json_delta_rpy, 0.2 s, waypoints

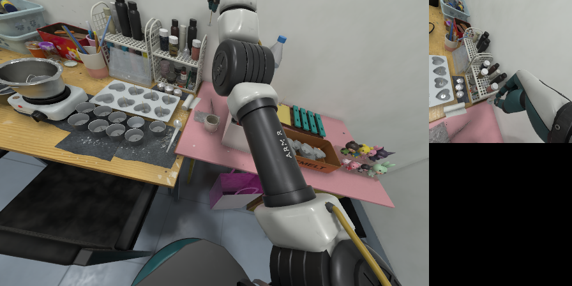R 697 -413 342, 5 -3 -100, 100 -2 5, 0, tips 15 37 125, 17 52 125, 6 43 70, -9 40 63, -21 39 57. Base. Head -38 36. Camera 231 -57 429, 39 -49 -78, -57 -79 21

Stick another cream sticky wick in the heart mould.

{"arm": {"position": {"x": 28.8, "y": 45.4, "z": -21.1}, "rotation": {"roll": 0.3, "pitch": 0.6, "yaw": 2.5}, "thumb": {"thumb_x": 0.3, "thumb_y": 2.1, "thumb_z": -0.6}, "index": {"index_x": 0.2, "index_y": -3.5, "index_z": -0.6}, "middle": {"middle_x": 0.0, "middle_y": 0.0, "middle_z": -0.1}, "ring": {"ring_x": -0.1, "ring_y": 0.1, "ring_z": 0.2}, "little": {"little_x": 0.2, "little_y": 0.0, "little_z": 0.0}}, "base": {"forward": 0.0, "left": -0.1, "turn_left": 0.0}}
